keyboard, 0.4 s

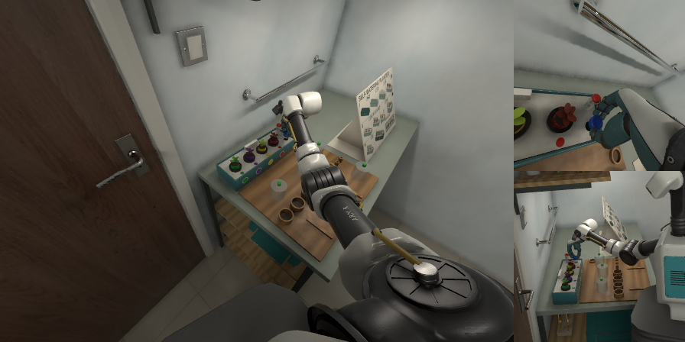R 142 523 706, -1 100 3, -18 -3 98, 23, tips 15 27 124, 24 64 126, 6 65 126, -10 43 56, -22 42 51. Base. Head -28 45. Camera 623, 2 74 67, 100 -2 0

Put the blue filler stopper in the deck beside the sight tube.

> f15 s1 x14
